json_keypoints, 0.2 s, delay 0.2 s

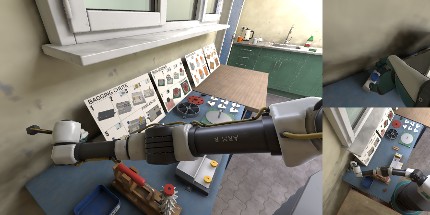R 359 -799 75, 26 -14 -96, -47 -88 0, 42, tips 15 18 124, 24 75 125, 7 76 126, -10 40 66, -22 40 59. Base. Camera 320 -230 586, -52 -66 -55, -80 60 4
{"arm": {"points": [328.1, -782.6, 189.4, 373.7, -771.6, 74.7, 344.9, -826.3, 74.7], "thumb": [14.7, 18.5, 124.2], "index": [24.3, 75.0, 125.4], "middle": [6.6, 75.6, 125.5], "ring": [-9.9, 39.9, 66.1], "little": [-21.6, 39.5, 59.1]}, "base": [0.0, 0.0, 0.000]}

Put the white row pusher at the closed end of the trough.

{"arm": {"points": [328.1, -781.4, 190.9, 373.8, -770.4, 76.2, 345.0, -825.1, 76.2], "thumb": [14.8, 17.9, 124.0], "index": [24.3, 75.6, 125.4], "middle": [6.6, 75.8, 125.5], "ring": [-10.0, 39.9, 65.9], "little": [-21.5, 39.6, 59.3]}, "base": [0.1, 0.0, 0.000]}
